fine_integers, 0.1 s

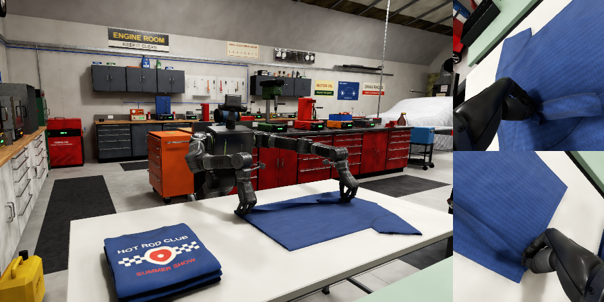R 650 -236 831, -44 0 -90, 90 1 -44, 0, tips 16 38 125, 22 52 126, 5 52 126, -12 47 122, -27 49 109. L 731 280 833, -20 -1 -98, -98 -1 20, 0, tips 14 -41 125, 23 -51 126, 5 -51 126, -12 -47 122, -28 -49 109. Base. Camera 1659 -842 1287, -88 45 -16, 45 89 1
65032,-23576,83143,-19646,-19792,4520,0,1553,3756,12538,2208,5153,12606,463,5239,12551,-1246,4703,12201,-2712,4871,10949,73062,27967,83263,21251,-21042,-2070,0,1403,-4149,12492,2265,-5068,12581,497,-5126,12559,-1244,-4685,12193,-2807,-4909,10947,0,0,0

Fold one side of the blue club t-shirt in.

65111,-23587,83168,-19702,-19849,4439,54,1974,7645,10537,1923,3063,11570,500,4186,12040,-1245,4773,12198,-2703,4867,10949,73158,27978,83294,21280,-21067,-2058,0,1990,-7797,10543,1831,-2971,11607,503,-4101,12045,-1244,-4679,12192,-2799,-4906,10947,4,26,1
